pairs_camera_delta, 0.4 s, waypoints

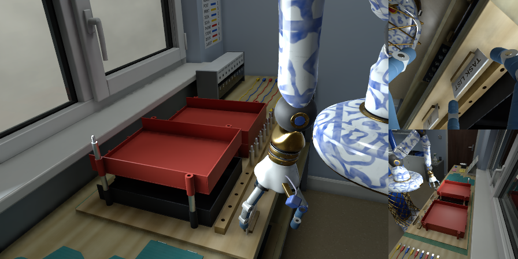R 159 184 688, -10 86 50, -90 -29 32, 113, tips 0 -65 147, 56 32 147, -56 32 147. Base. Camera 519, -8 -90 -42

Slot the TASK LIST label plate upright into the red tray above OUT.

position x=+1 y=+9 z=+4 rotation rx=-0.1 ry=+0.0 rz=+0.1 grip=-2 thumb thumb_x=+0 thumb_y=+3 thumb_z=+0 index index_x=-2 index_y=-1 index_z=+0 middle middle_x=+1 middle_y=-1 middle_z=+0 | base forward=+0 left=+0 turn_left=+0.0
